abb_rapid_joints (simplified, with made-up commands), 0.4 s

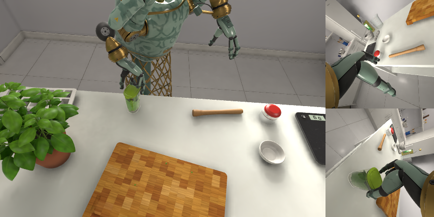R joints 151 -14 -75 132 -103 73 28, 287 -337 1009, 14 -31 -94, 83 56 -6, 41, tips 13 3 105, 13 76 106, 5 37 57. L joints 140 10 75 90 103 78 -104, 402 -5 1090, 0 0 -100, -100 0 0, 81, tips 13 10 103, 18 -89 104, 3 -89 105. Torso joints 647. Camera 677 -586 1505, -41 44 -80, 68 73 6
T_ROB_R: MoveAbsJ [150.9,-13.6,-74.8,132.4,-103.0,72.7,27.5], v10, fine, tool0;
T_ROB_R: g_MoveTo 41.1;
T_ROB_R: Set_thumb [13.1,2.7,105.0];
T_ROB_R: Set_index [13.1,76.4,105.7];
T_ROB_R: Set_middle [5.3,36.5,57.2];
T_ROB_L: MoveAbsJ [140.3,10.5,74.9,90.0,103.3,77.7,-103.6], v10, fine, tool0;
T_ROB_L: g_MoveTo 80.6;
T_ROB_L: Set_thumb [12.7,10.3,103.3];
T_ROB_L: Set_index [17.8,-89.0,104.3];
T_ROB_L: Set_middle [3.5,-89.5,105.3];
Set_torso [646.8];

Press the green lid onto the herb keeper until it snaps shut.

T_ROB_R: MoveAbsJ [151.1,-14.0,-75.1,131.7,-103.6,73.1,28.6], v10, fine, tool0;
T_ROB_R: g_MoveTo 42.4;
T_ROB_R: Set_thumb [13.2,1.6,104.9];
T_ROB_R: Set_index [13.2,77.2,105.7];
T_ROB_R: Set_middle [5.3,36.6,61.6];
